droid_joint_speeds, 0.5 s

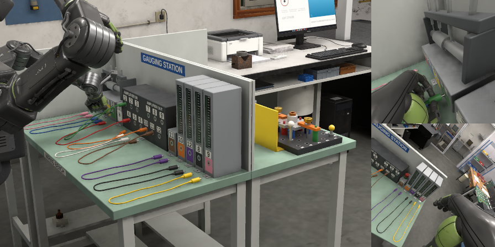R joints 142 49 -78 120 111 -105 75, 302 -166 440, 0 0 -100, 100 0 0, 96, tips 15 -12 123, 21 106 124, 4 106 125, -13 107 122, -28 104 102. L joints 94 50 -124 69 -126 59 -45, 615 510 36, 40 -1 -91, -6 -100 -2, 2, tips 18 -35 106, 19 -58 108, 7 -45 62, -10 -43 56, -22 -42 51. Torso joints 378. Base. Camera -267 -1538 710, 50 81 -31, 85 -53 -3

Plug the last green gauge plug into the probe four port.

[0.00, 0.00, 0.00, 0.00, 0.00, 0.00, 0.00, 0.00, 0.000, 0.000, 0.000, 0.000, 0.000, 0.000, 0.000, 0.000, 0.000, 0.000, 0.000, 0.000, 0.000, 0.000, 0.000, -0.03, -0.06, 0.01, -0.10, 0.05, -0.02, -0.06, 1.00, 0.001, -0.008, -0.004, 0.002, 0.006, -0.004, 0.000, 0.000, 0.000, 0.000, 0.000, 0.000, 0.000, 0.000, 0.000, 0.000, -0.001, 0.000, 0.002]
